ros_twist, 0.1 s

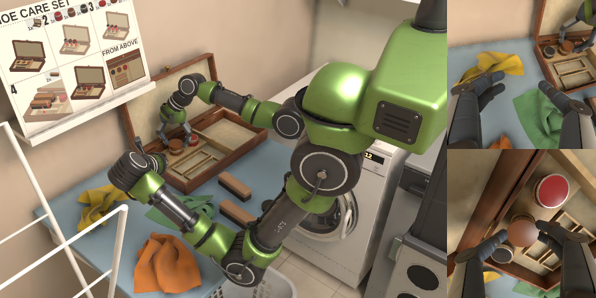R 769 -16 947, 1 0 -100, -76 -64 -1, 45, tips 0 -30 145, 12 30 146, -12 33 147. L 630 238 1041, 68 -28 -67, -35 -94 3, 55, tips 0 37 145, 12 -36 147, -12 -35 146. Base. Camera -179 808 1815, 53 -61 -59, -75 -66 -1

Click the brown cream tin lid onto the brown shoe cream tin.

right_twist: {linear: {x: 0.000, y: 0.000, z: 0.000}, angular: {x: 0.00, y: 0.00, z: 0.00}}
right_gripper: {position: 0.030}
right_thumb: {thumb_x: 0.000, thumb_y: 0.010, thumb_z: 0.000}
right_index: {index_x: 0.000, index_y: -0.011, index_z: 0.000}
right_middle: {middle_x: 0.000, middle_y: 0.000, middle_z: 0.000}
left_twist: {linear: {x: 0.000, y: 0.000, z: 0.000}, angular: {x: 0.00, y: 0.00, z: 0.00}}
left_gripper: {position: 0.055}
left_thumb: {thumb_x: 0.000, thumb_y: 0.000, thumb_z: 0.000}
left_index: {index_x: 0.000, index_y: 0.000, index_z: 0.000}
left_middle: {middle_x: 0.000, middle_y: 0.000, middle_z: 0.000}
cmd_vel: {linear: {x: 0.000, y: 0.000}, angular: {z: 0.00}}
